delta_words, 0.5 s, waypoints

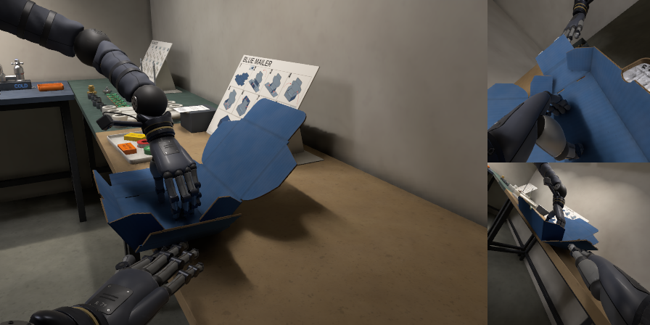R -125 369 398, 18 87 46, 32 -50 80, 28, tips 56 104 75, 27 140 101, 5 154 102, -18 145 98, -40 123 85. L -151 353 707, 1 100 0, -56 1 83, 70, tips 14 -5 124, 21 -90 126, 4 -89 125, -12 -92 122, -27 -92 108. Base. Camera 1170, 0 34 94, 100 -1 0

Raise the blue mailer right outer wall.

R right 35 up 23 away 1 tipaway 3 cw 5 tipright 1 open 1t500500500i501503496m500500500r500500500 L left 1 down 9 away 3 tipaway 0 open 1t501500500i500500499m500499501r500500500l500500500 B500500500
